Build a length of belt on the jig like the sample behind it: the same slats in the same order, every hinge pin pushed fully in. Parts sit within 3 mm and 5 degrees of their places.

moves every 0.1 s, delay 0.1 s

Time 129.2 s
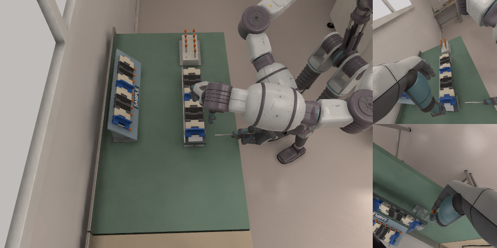C558 R558798422400503497503600500000t523544653i525570655m509556579e573724512 L522750424500600500539500408094t521500653i530385655m506385655e638704389

R483500498e500518510
R484499498e501517509
R487498498e501513508
R491500499e501511506
R492500500e500509505
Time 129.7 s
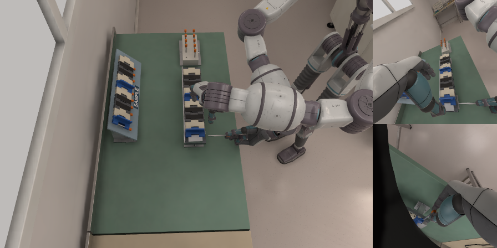C558 R551797421400502498502600500000t523544653i525570655m509556579e573732516 L522750424500600500539500408094t521500653i530385655m506385655e638704389

R492500500e500509505
R494501500e501509504
R496499500e501508503
Re501505502
R500500500
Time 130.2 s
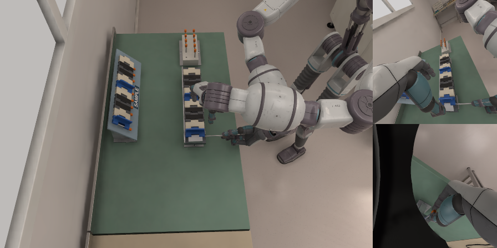C558 R547797420400502498502600500000t523544653i525570655m509556579e574737519 L522750424500600500539500408094t521500653i530385655m506385655e638704389

hold
hold
hold
R502500500e502505501
R504500500e503509502
R509501501e505512502
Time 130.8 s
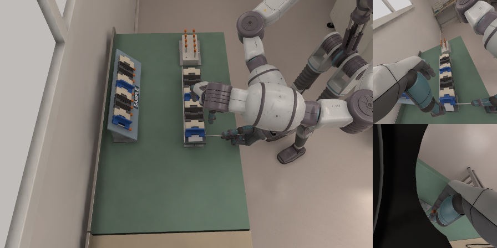C558 R547797420400502498502600500000t523544653i525570655m509556579e574738519 L522750424500600500539500408094t521500653i530385655m506385655e638704389

R513501501e506513501
R517500501e509517502
R519500500e511520502
R518501501e511519501
R514501501t502515495e509515501
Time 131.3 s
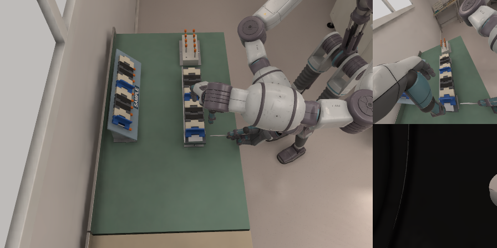C558 R554797421400502498502600500000t523544653i525570655m509556579e578746521 L522750424500600500539500408094t521500653i530385655m506385655e638704389

R509500501e507512501
R506500500e506510501
Re504506500
R501500500
hold
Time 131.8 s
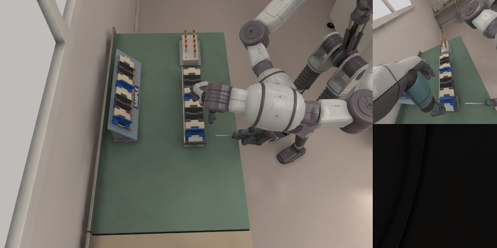C558 R559797421400502497502600500000t522544653i525571655m509556579e581752521 L522750424500600500539500408094t521500653i530385655m506385655e638704389

hold
hold
hold
hold
Re495488495
Re490476491
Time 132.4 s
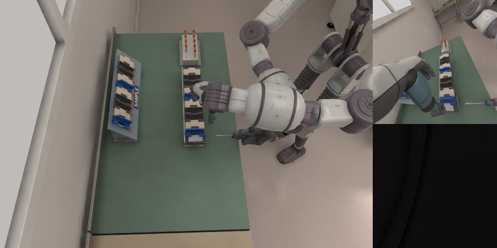C558 R559797421400502498502600500000t522544653i525571655m509556579e581752521 L522750424500600500539500408094t521500653i530385655m506385655e638704389

Re488470489
Re489470489
Re491469488
Re492468487
Re494468486
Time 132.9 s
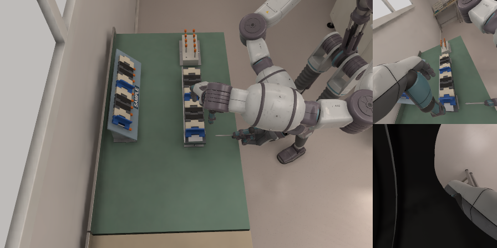C558 R559797421400501497501600500000t522544653i525571655m509556579e576738516 L522750424500600500539500408094t521500653i530385655m506385655e638704389

Re496471486
hold
hold
hold
hold
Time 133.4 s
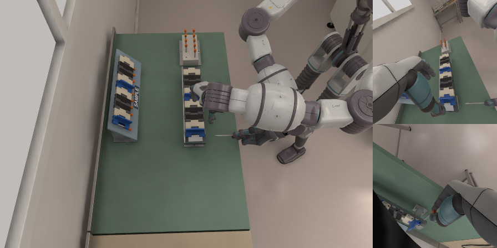C558 R559798421400502497502600500000t522544653i525571655m509556579e574727511 L522750424500600500539500408094t521500653i530385655m506385655e638704389

hold
Re500496498
Re500488494
Re501478489
Re502473486
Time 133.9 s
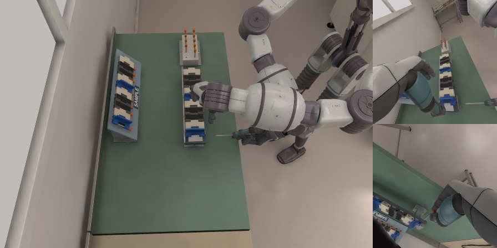C558 R559797421400502497502600500000t522544653i525571655m509556579e574725511 L522750424500600500539500408094t521500653i530385655m506385655e638704389

Re503472485
Re504472485
Re503480489
hold
R500500500
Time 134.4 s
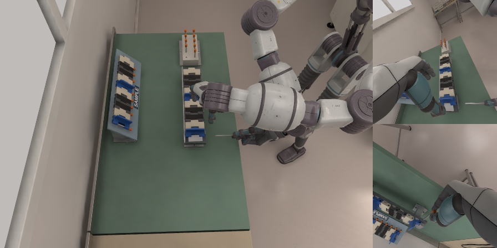C558 R559797421400501497501600500000t522544653i525571655m509556579e576711504 L522750424500600500539500408094t521500653i530385655m506385655e638704389

hold
hold
hold
R498500500t504514495
R495500500e498508505
R490499500e495514510
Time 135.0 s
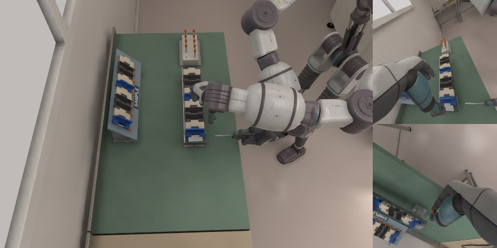C558 R559797421400502497502600500000t522544653i525570655m509556579e575711504 L522750424500600500539500408094t521500653i530385655m506385655e638704389

R487500500e494518513
R484500500e493519514
R482499500500500500500e494518514
R484499500e495514512
R487499500e497510509
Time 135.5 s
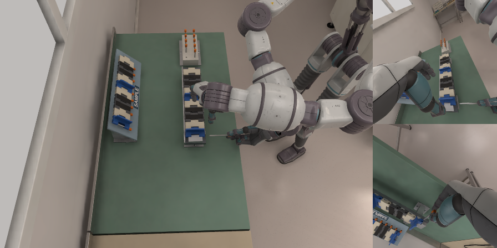C558 R552797421400503498503600500000t523544653i525570655m509556579e572719510 L522750424500600500539500408094t521500653i530385655m506385655e638704389

R492501500e498509507
R493500500e499509506
R494500500e499509506
R496500500e500509505
hold
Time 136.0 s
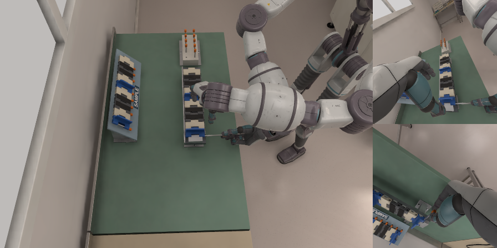C558 R547797421400502498502600500000t523544653i525570655m509556579e571724514 L522750424500600500539500408094t521500653i530385655m506385655e639704389

hold
hold
hold
hold
hold
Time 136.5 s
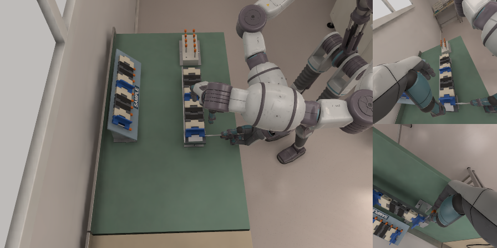C558 R546797421400502498502600500000t523544653i525570655m509556579e571726515 L522750424500600500539500408094t521500653i530385655m506385655e638704389

R497500500e500504503
R493500500e500509505
R486501500e499513508
R481500500e499515510
R476500500e499516512
R475500499e500516511
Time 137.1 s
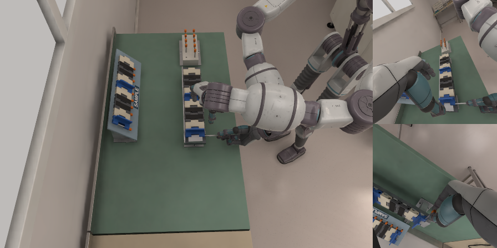C558 R541797421400503498503600500000t523544653i525570655m509556579e571730518 L522750424500600500539500408094t521500653i530385655m506385655e638705389

R479500500e502516510
R483500500t502511497i501488496e502516509
R488499500t500504499i500496499e502512507
R493501500t500499500i501500500e503510505
R496500500t500499500i501500500e503508504
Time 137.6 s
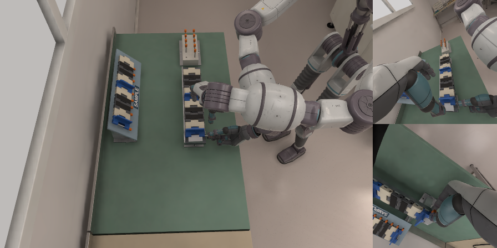C558 R531797420400503498503600501000t523544653i524571655m509556579e572738522 L522750424500600500539500408094t521500653i530385655m506385655e639704389

Ri500500499e503509503
R502501501t501499500i500500499e503510503
R505501500t501497500i500503500e504511503
R509500500t500493500i499507500m500499503e506511502
R513500500t499495500i499507500m500500507e506510502
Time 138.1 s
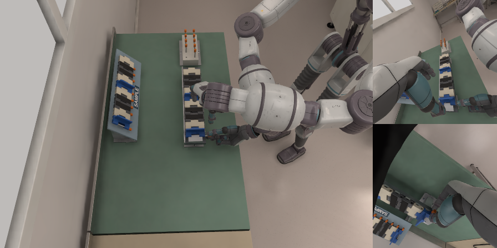C558 R531797420400502498502600500002t523542653i525573655m509556579e574743524 L522750424500600500539500408094t521500653i530385655m506385655e638704389

R514494500t499498500i499504500m500501509e503505501
R512491500t499500500i499501500m500497506
R507488501m500498506
R502488500t499500500m500499505
R497492500m500500503
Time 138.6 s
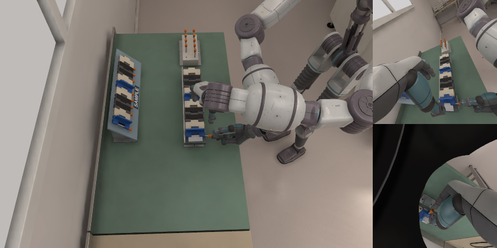C558 R537794421400502498502600500009t522537653i523579655m509553588e575745524 L522750424500600500539500408094t521500653i530385655m506385655e638704389

R492497500m500501502
R489501500m500501502
R487502500
R489502500
R492502500
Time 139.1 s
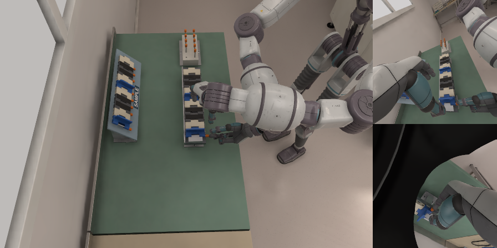C558 R533792421400502498502600500009t522537653i523579655m509554593e574744524 L522750424500600500539500408094t521500653i530385655m506385655e638704389

hold
hold
hold
hold
hold
